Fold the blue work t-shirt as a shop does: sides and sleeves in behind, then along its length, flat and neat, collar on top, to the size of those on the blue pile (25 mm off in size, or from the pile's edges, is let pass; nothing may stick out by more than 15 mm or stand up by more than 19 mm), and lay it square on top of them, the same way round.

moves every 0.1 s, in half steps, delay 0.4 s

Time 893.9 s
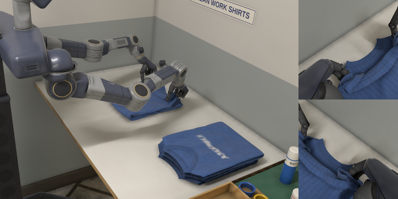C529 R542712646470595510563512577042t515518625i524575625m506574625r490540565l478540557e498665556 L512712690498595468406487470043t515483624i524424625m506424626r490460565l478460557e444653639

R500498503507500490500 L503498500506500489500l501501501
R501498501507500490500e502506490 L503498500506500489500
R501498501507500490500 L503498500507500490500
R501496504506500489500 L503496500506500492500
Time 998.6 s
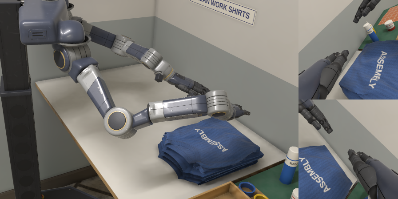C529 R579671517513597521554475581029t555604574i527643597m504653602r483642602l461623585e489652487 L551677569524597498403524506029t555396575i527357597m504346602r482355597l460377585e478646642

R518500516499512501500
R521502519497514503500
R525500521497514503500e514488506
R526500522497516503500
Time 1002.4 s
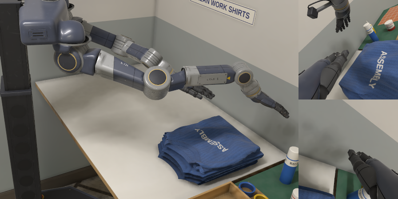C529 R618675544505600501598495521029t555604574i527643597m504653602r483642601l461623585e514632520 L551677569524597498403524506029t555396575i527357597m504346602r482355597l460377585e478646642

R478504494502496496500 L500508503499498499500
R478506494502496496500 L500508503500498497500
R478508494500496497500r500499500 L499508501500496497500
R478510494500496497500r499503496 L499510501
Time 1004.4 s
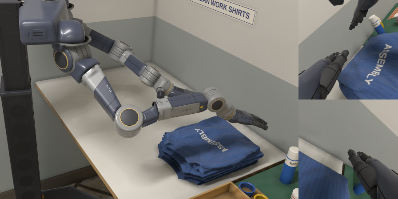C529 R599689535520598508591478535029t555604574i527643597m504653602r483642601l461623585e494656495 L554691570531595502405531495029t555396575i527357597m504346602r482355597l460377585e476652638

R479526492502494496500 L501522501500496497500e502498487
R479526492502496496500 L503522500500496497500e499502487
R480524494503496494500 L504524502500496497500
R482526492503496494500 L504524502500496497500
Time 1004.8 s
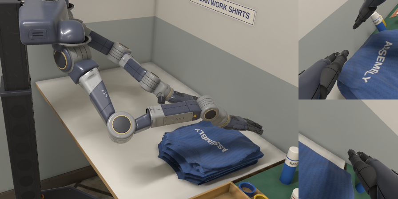C529 R596693533524596510589474538029t555604574i527643597m504653602r483642601l461623585e488661494 L555696570533595503406533492029t555396575i527357597m504346602r482355597l460377585e475654636

R483528494503494494500 L503524503500496497500
R486528494502494496500 L503524503500496500500
R489526497502496496500 L501524501500496500500
R492524497503496494500 L499524501500496497500
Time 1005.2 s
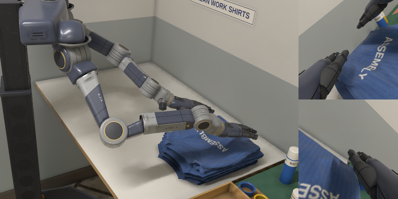C529 R592699531527595513586470540029t555604574i527643597m504653602r483642601l461623585e482666493 L557701570534594504407534489029t555396575i527357597m504346602r482355597l460377585e474655634

R492524497 L499522501500496497500
R494524500501498499500 L499522501
R496524501 L499522501
R497524503 L497522503
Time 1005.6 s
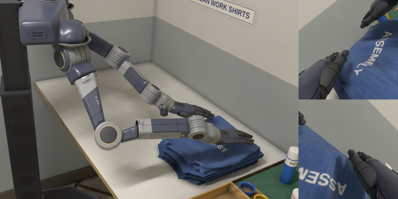C529 R590706530530594516584466543029t555604574i527643597m504653602r483642601l461623585e478671494 L558707570534594505407535487029t555396575i527357597m504346602r482355597l460377585e473656631

R499522501 L496520501
R499520501e503500503 L497518500
R496520501e503500503 L499518501
R496518501r500499500e503502506 L497518503
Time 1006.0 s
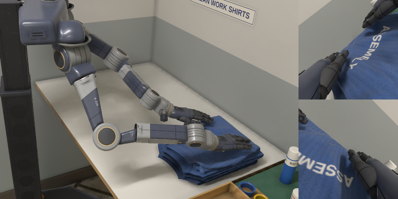C529 R589712529531594517583465544029t555604574i527643597m504653602r483642601l461623585e476673496 L558712570535593506408536485029t555396575i527357597m504346602r482355597l460377585e472658629

R497518503r500503496e504504507 L496516501
R499518501r500500499e504504507 L497516500
R497520503r499505493e504502507 L499516501
R496520501r500501498 L499514501
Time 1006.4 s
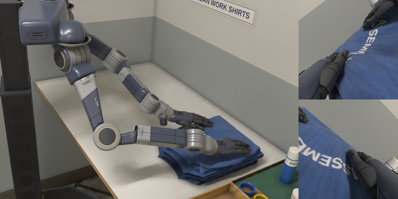C529 R589717529531593517583464544029t555604574i527643597m504653602r483642601l461623585e476674497 L558717570535593506408536485029t555396575i527357597m504346602r482355597l460377585e471659627

R496518501499498501500i500499501r499504493 L497512503r500501501
Rr500501496 Lt501500500m501501501
R497510503498500504500i500498503m501498503r500501496 Lm501502502
Rr500501495 Lt502501500r500502502
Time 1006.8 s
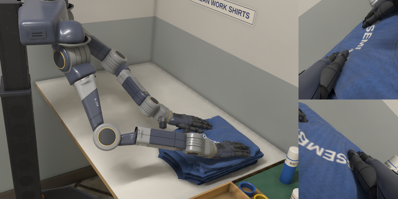C529 R589719530533593517582463544031t555604574i527644596m504654601r482644599l461623585e476675498 L558720570536593506408536485030t555396575i527356597m504346601r482354596l460377585e471660625

Ri501497504m501497504 Lt499500500i500502502
Rm500496505r500501499 Lt501501500m500502503r500502503
Rr500499502
Ri500496504m500495505r500498505 Lm500503503
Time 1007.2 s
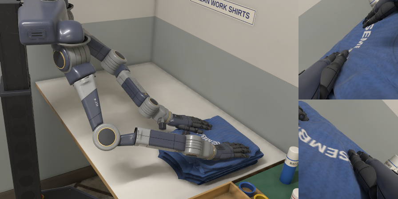C529 R589720530533593518582462544032t555604574i526646594m504656599r482646594l461623585e476675499 L558721570536593506408537485030t556396574i527356596m504346600r483354596l460377585e470660625

Rr500497505
Ri501496504m500495505r500497505 Li500502502r499503502
Rr500497504 Lm500502503
Ri501496504r500498504 Lt500500501r499502502
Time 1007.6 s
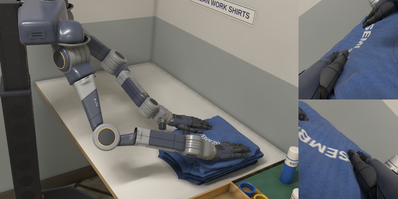C529 R589720530533593518582462544031t555604574i527645595m504655600r482647592l461623585e476675499 L558721570536593506408537485030t556396574i527356596m504346601r483354597l460377585e470660625

Li500502502
Rr500498503
R496510501m500496505r500497503 L499504501m501503503
Li500502502
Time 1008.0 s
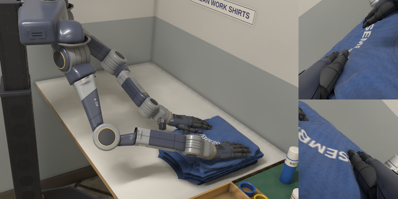C529 R590720530534593518582462544030t555604574i527644596m504654601r482646596l461623585e476675499 L558721570537593506408537486030t556396574i527356596m504346601r482355597l460377585e470660625

Ri500497504
Li500501502
hold
hold
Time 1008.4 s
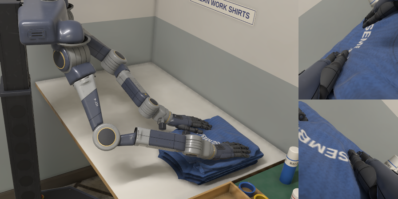C529 R590720530534592518582462543030t555604574i527643596m504654602r482645598l461623585e476675499 L558721570537593506408537486029t556396574i527357597m504347602r482355597l460377585e470660625

hold
hold
R496504501 L499498501
R496496501m500495504r501498501 L497492503
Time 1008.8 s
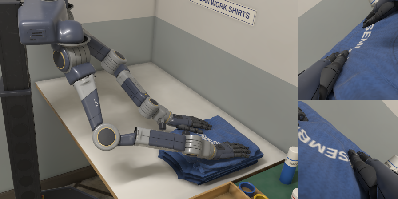C529 R589720530534592518582462543030t555604574i527644597m504654602r482645598l461623585e476675499 L558721570537593506408537485029t555396574i527357597m504347602r482355597l460377585e470660625

R497490500 L497486503m500502502r500502502
R497486500 L499482501
R496482501m500499502 L499480501
R496480501i500499501m500500501r500500501 L496480501i500499499m500499499r500499499
R497478500i500500499 L496478501m500498498r500498498e507488504
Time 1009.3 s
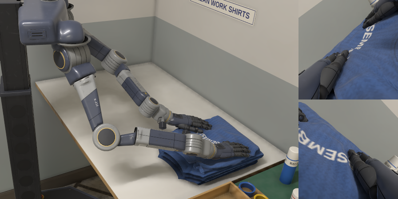C529 R589719530533593518582463544028t555604574i527643598m504652604r482644598l461623585e476675499 L558720570536593506408537485028t556396575i527357598m505348603r482356598l460377585e470660625

R499478501i500501498m500502498r499501500 L499480501
R499482501i500502497m500503497r499501499 L499482501
R497484503i500502498m500503497 L497484500
R496484501i500502499r500501499 L497486500500498500500
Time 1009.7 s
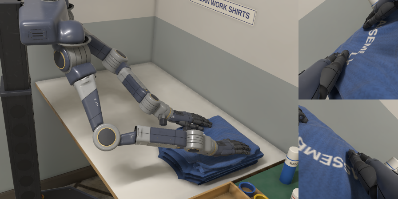C529 R589716530532593517582464544027t555604574i527641600m504650605r483643599l461623585e476674497 L558716570535593506408536485028t556396575i527357598m504348604r482357599l460377585e471660627

R494488500 L493488498
R492490497 L489488494500498500500
R490488495 L486490491500496500500
R486490494i500501499 L481492485
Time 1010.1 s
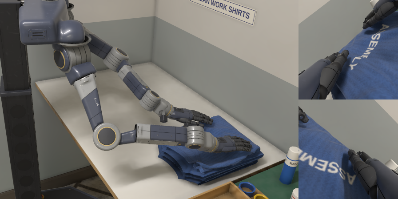C529 R589712530532593517582464544029t555604574i527643597m504653602r482644598l461623585e476673496 L558712570535593506408536485029t556396575i527357597m504347602r482355598l460377585e472658628

R483492494 L478492482500498500500
R483492494 L477492481500498500500
R483492491i500501499 L475492479500496500500
R483494491e490500490 L474496481
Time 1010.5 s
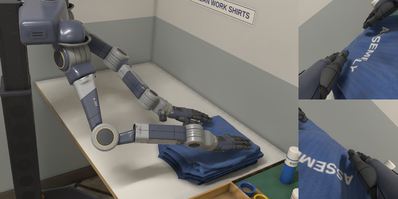C529 R588710529532593517582464544030t555604574i527644597m504654602r482645597l461623585e475673495 L556710568535593507408535483029t556396575i527357597m504347602r482355598l460377585e472657627

R483496491 L475498482500498500500
R485496492 L475498482500498500500
R485500492 L475500482
R483502491 L477502481499498499500
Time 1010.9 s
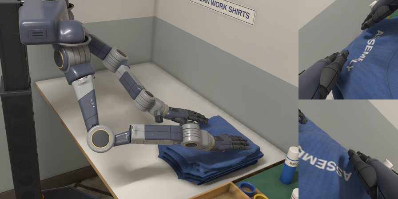C529 R585709526532593517582464544030t555604574i527645595m504654602r482645597l461623585e472674495 L551709563535594507408535481029t556396575i527357597m504347602r482355598l460377585e472658624

R482502492 L477502481e498496480
R482504492 L475504482500498500500
R485506492 L476506484500498500500
R487506495 L479508487500496500500
